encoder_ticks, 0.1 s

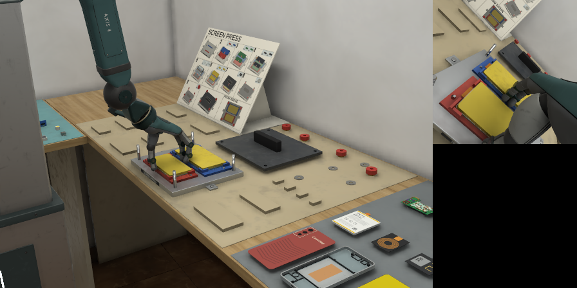R joints 91 44 129 -31 -2, 64 -464 36, -2 -2 -100, 1 -100 2, 70, tips 16 4 124, 21 89 126, 4 89 126. Torso joints 689. Base. Camera -1077 77 568, 80 -48 -36, -53 -85 -3
3086,2547,3511,1699,2023,70,16,4,124,21,89,126,4,89,126,689,0,0,2048

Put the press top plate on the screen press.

3086,2502,3526,1730,2027,71,16,4,124,21,90,126,4,90,126,689,0,0,2048
